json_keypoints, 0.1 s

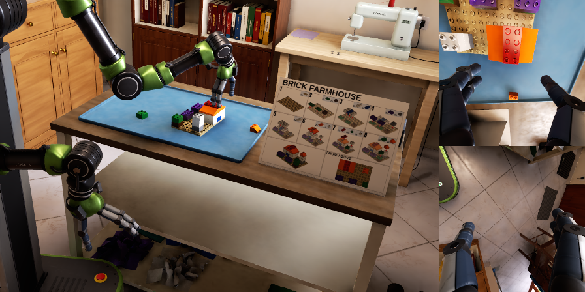R 308 -227 2, 52 -2 -86, 86 -3 52, 126, tips 0 -75 146, 12 74 147, -12 74 147. L 560 486 113, 0 2 -100, 44 90 1, 101, tips 0 59 145, 12 -59 147, -12 -59 147. Base. Camera 586 -1149 817, -2 87 -49, 100 6 7
{"right": {"points": [245.7, -224.4, 104.3, 245.1, -224.7, -36.2, 370.1, -228.5, 39.3], "thumb": [0.0, -74.9, 145.6], "index": [11.5, 73.7, 146.7], "middle": [-11.5, 73.7, 146.7]}, "left": {"points": [560.6, 484.2, 233.3, 587.0, 540.3, 114.1, 533.9, 432.0, 112.5], "thumb": [0.0, 58.8, 145.2], "index": [11.5, -58.7, 146.6], "middle": [-11.5, -59.1, 146.6]}, "base": [0.0, 0.0, 0.000]}

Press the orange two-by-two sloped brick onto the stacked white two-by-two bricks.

{"right": {"points": [245.7, -224.7, 104.1, 245.1, -224.8, -36.3, 370.2, -228.7, 39.1], "index": [11.5, 73.6, 146.8], "middle": [-11.5, 73.6, 146.8]}, "left": {"points": [629.2, 463.0, 218.2, 651.8, 508.0, 98.5, 606.6, 419.7, 97.9], "thumb": [0.0, 45.8, 145.2], "index": [11.5, -46.8, 146.6], "middle": [-11.5, -47.1, 146.5]}, "base": [0.0, -0.1, 0.000]}
